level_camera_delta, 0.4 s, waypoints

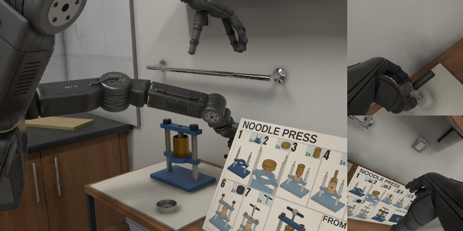R 82 54 841, 0 100 0, 95 0 30, 81, tips 13 -10 103, 18 89 104, 3 90 105, -11 90 102, -24 88 86. L 186 426 1236, 0 100 -1, -72 0 -69, 22, tips 13 -20 104, 20 -56 105, 6 -55 105, -8 -34 55, -18 -33 50. Base. Camera 515, -1 22 98, 100 4 0

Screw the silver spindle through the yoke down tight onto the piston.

R500500500500500500500 L501491501501501501484t502482495i499506498m499508497r500500496l502500497 B500500500
